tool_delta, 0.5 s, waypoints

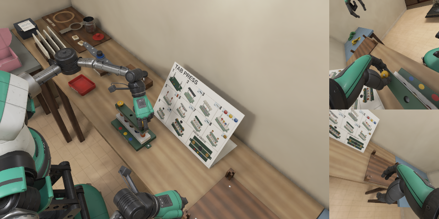R 11 806 278, 1 100 0, 91 -1 41, 50, tips 15 14 124, 24 79 126, 7 79 126, -10 40 66, -21 39 59. L -99 925 693, 0 100 0, -34 0 94, 18, tips 21 -31 124, 24 -63 125, 5 -65 125, -10 -43 56, -22 -42 51. Base. Camera 1064, 0 77 64, 100 0 0

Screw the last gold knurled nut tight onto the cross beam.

R499501501500500500501t500500500i500500500m500500500r500500500l500500500 L499500499499500525482t486473488i499510496m501513495r500500500l500500500 B500500500
